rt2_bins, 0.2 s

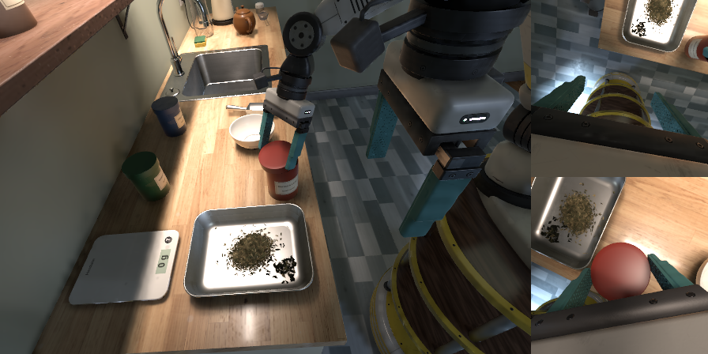R 679 -192 1058, 28 21 -94, 60 -80 0, 91. L 546 83 1242, 0 0 -100, 0 -100 0, 110. Camera 685 286 1487, 4 -68 -73, -100 3 -9

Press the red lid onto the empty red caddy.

0 125 126 124 126 130 128 66 128 128 128 128 128 128 0
